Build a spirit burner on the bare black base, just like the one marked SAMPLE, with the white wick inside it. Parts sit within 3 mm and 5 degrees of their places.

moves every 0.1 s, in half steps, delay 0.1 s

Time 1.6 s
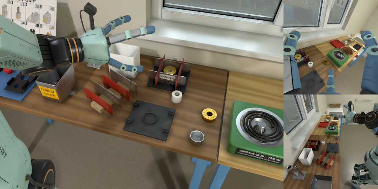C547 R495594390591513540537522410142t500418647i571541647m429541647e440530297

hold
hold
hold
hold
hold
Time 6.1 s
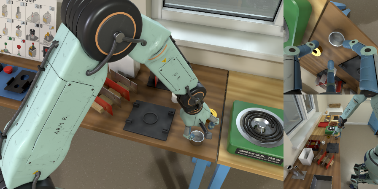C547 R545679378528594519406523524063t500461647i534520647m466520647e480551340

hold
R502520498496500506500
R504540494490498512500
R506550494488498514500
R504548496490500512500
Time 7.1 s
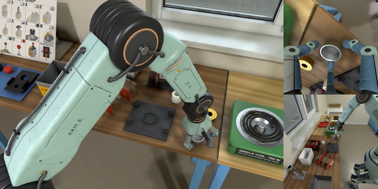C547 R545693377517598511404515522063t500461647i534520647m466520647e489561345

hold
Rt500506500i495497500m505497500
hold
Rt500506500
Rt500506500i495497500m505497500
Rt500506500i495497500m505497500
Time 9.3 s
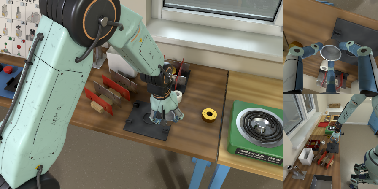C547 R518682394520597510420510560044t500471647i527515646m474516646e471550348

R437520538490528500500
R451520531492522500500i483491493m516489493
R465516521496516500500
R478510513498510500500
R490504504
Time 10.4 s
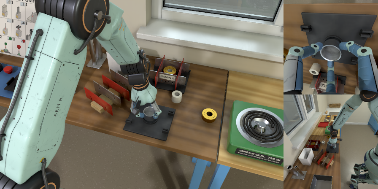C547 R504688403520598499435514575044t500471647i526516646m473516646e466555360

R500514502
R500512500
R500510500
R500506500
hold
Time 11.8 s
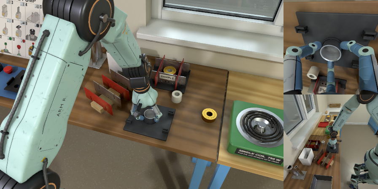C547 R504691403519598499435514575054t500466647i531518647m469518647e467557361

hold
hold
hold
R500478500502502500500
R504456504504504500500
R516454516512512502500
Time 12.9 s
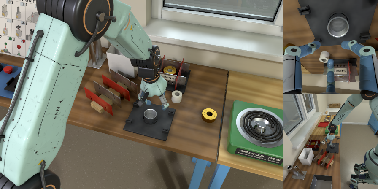C547 R514679413520596517454494589056t500464647i531518646m469518647e469553355

R551498547522528501500
R553502551518530503500
R553504551514530506500
R551504547514528506500
R539506537512522504500
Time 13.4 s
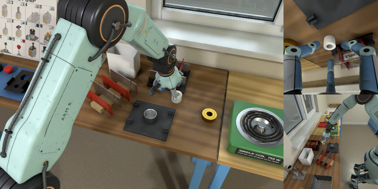C547 R529680426523594527480478595056t500464647i531518646m469518647e475560360

R529504527508516504500
R514502514504508502500
hold
hold
hold
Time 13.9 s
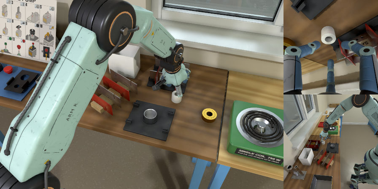C547 R533680430523593528488474596056t500464647i531518646m469518647e477563361

R500510502490500508500
R502518502478500517500
R504522502473498521500
R502522502473498521500
R502522502473500521500
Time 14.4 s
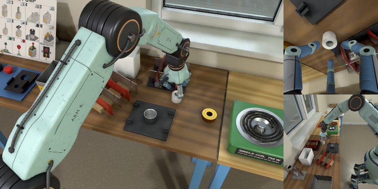C547 R533685429509599511490490599056t500464647i531518646m469518647e482573367

R502522502477500519500
R502526502484500512500
R500526500
R498516500
hold
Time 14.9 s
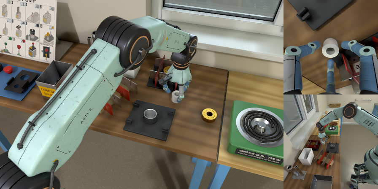C547 R533691429500600499490501600056t500464647i531518646m469518647e485584372

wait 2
Rt500506500i496497500m504498500
hold
Rt500506500m504498500
Rt500506500i496498500m504498500
Rt500506500i496498500m504498500
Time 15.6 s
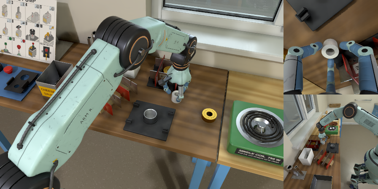C547 R533691429500600499490501600046t500470647i527516646m473516647e485584372

Rt500506500i496498500m504498500
Rt500501499i496498500m500499500
Rt500502499i500499500m501499500
Rt500506498i495497498m506496498
Rt500511496i491494496m512493495
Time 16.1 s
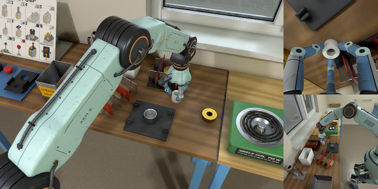C547 R533691429500600499490501600039t500474647i524514647m475515647e485584372

Rt500510497
Rm510493496
R500492498
R496476494502500498500
R486458484508500494500i491495497
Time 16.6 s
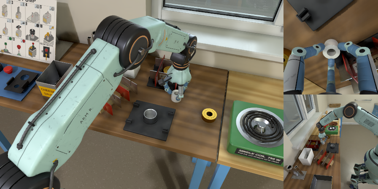C547 R533689429501600500490500600037t500476647i524513646m476515646e485581371

R469446471516500488500
R453448455522500483500
R438460442522500485500
R432474436
R430490436492500506500i490495496m510492496
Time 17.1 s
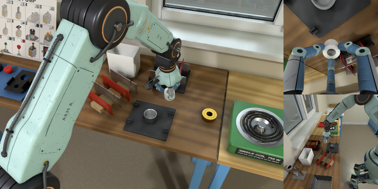C547 R520677417512598516489485598037t500476647i524513646m476515646e472556357

R434502442478500515500t500510496i488494495m511491495
R445506450476500517500t500511496i487494495m512490495
R455506459482500515500t500512495m513490494
R465506469488500510500i487493495
R479506481492500506500t500510496i490494496m512492495
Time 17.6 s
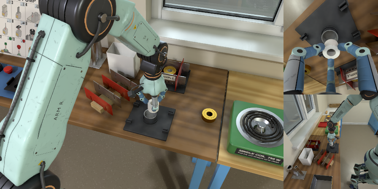C547 R505678404501600501490499600037t500476647i523514646m476515646e469552354

R492502494496500502500t500508497i492495497m509493496
Rm510493496
R500500500
hold
R502502498
R502506496
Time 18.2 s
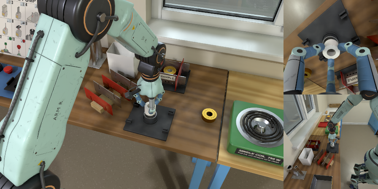C547 R504679403500600499490501600037t500476647i523514646m476515646e469552354

R500508496
R500508498
R500510500500500498500
R500514500
R500518500
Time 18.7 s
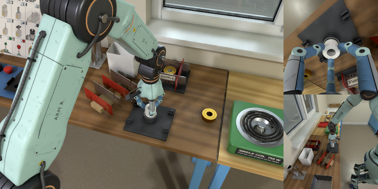C547 R504681402501600499490501600037t500476647i523514646m476515646e469553355

R500522500
R500524500
R500522500
R500518498
hold
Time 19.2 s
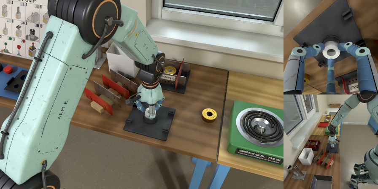C547 R504687402501600499490501600037t500476647i523514646m476515646e471556358

R500502500
Rt500510496i490494496m512491495
Rt500511496i488493495m514490494
Rt500506498i494496498m507495497
Rt500499500i500500501m500501500
Rt500498500i502501500m498501500
Rt500496500i504502500m497502500
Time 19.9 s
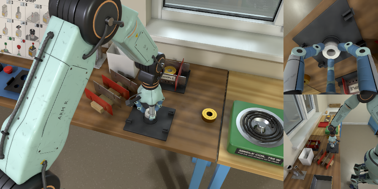C547 R504687402501600500490501600040t500474647i523514646m474516647e471556358

Rt500496500i504503500m496502500
Ri503502500m497502500
Rt500496500i501500501m500499500
Ri501500501m501499500
hold
Ri501500500
hold
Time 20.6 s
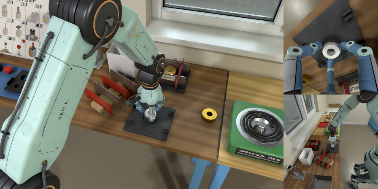C547 R504687402501600499490501600049t500468647i528516647m472516647e471556358

hold
R508480500502500500500t500490500i509505500m491505500
R520462499504500498500
R550462501512500490500
R580472502520500483500
R594480503525500477500
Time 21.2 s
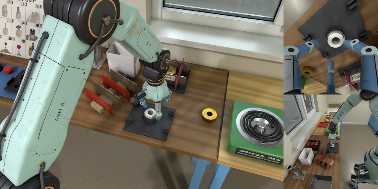C547 R515680403508599508490493599068t500458647i536521647m464521647e472553353

R594490501525500475500
R600494503519500477500
R604500505511502480500
R606508505506502484500
R604514505502502490500
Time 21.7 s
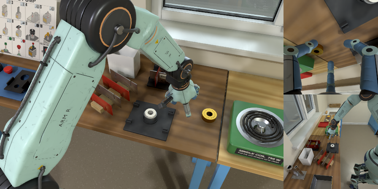C547 R543679404526594522488481597069t500458647i537521647m463521647e480557350

R592522505502500494500
R578528506502500494500
R558526502
R538520501
R518510501
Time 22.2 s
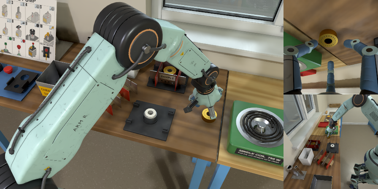C547 R562685404529593522487481597069t500458647i537521647m463521647e491568353

R504502502
hold
R500502500
R500504500
R502514500492500510500
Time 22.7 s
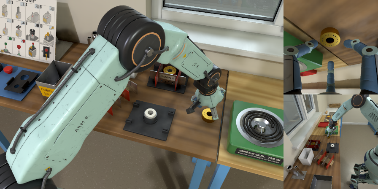C547 R562685404530593523487480597069t500458647i537521647m463521647e491568353

R502526500483500521500
R502532502479500525500
R502532502481500523500
R502530500488500514500
R500528500
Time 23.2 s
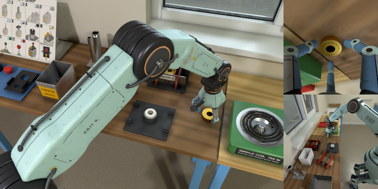C547 R563694404512599508490493599069t500458647i537521647m463521647e497581357

R500518500
R500506500500500500500
R500500500
hold
Rt500506500i496497500m504497500
hold
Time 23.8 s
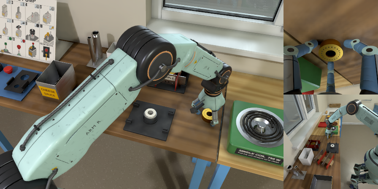C547 R562696404511599508490494599068t500459647i536521647m464521647e498582358

Ri496497500m504498500
Rt500506500i495498500m505498500
Rt500506500i495498500m505498500
Rt500506500i495498500m504497500
Rt500502499i499499499m501499499
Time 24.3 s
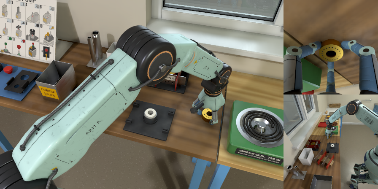C547 R562696404511599508490493599054t500467647i530518647m469518647e498582358

Rt500506498i492495498m508495498
Rt500511496i486491495m514492495
Rt500514495i483490493m518490493
R498496500i483490494m517490494
R492482498
R482464499504500496500
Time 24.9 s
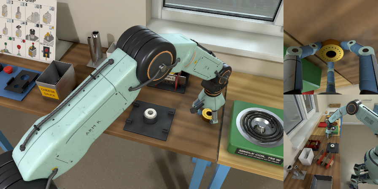C547 R562695404511599508490493599051t500468646i529517646m470517646e497580357

R458450497508500492500
R432442496512500488500
R412448494516500486500
R402462493516500488500
R398478493508500496500
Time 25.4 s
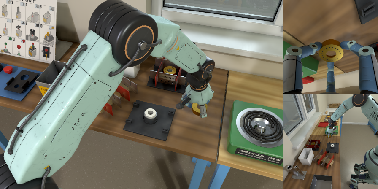C547 R546682404522596518489484598051t500468646i529517646m470517646e482559352

R394490495500498504500
R392498497492500512500
R396502499484500516500
R404506499482500515500
R416506498484500512500
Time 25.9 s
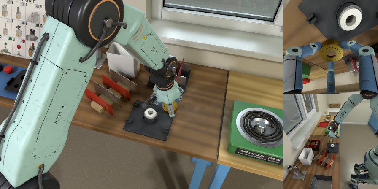C547 R517680403516598514489487599051t500468646i529517646m470517646e470551352

R436506498490500508500
R458504499494500504500
R478504499
hold
R500500500
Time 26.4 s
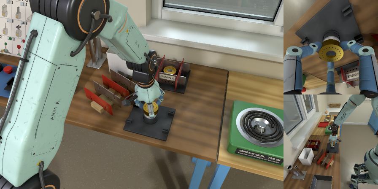C547 R504681403511599508490494599051t500468646i529517646m470517646e466550353

hold
R500500500
R500510502500500502500
R500518502500500504500
R502520500
R500518500
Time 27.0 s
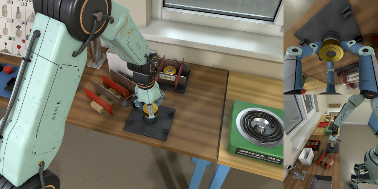C547 R504684403510599508490493599051t500468646i529517646m470517646e468552355

R500516500
R500514500
R500514500
R500512500
R500506500
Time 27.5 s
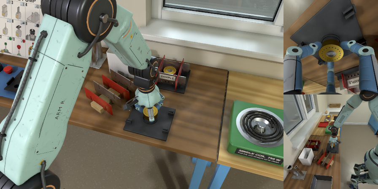C547 R504688403509599508490493599051t500468646i529517646m470517646e469554357

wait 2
R500500500t500507499i491496498m509496498
Rt500501500i499500500m501500500
Rt500498500i502501500m498501500
Rt500496500i503502500m497502500
Rt500492500i506503500m494503500
Rt500492500m494503500
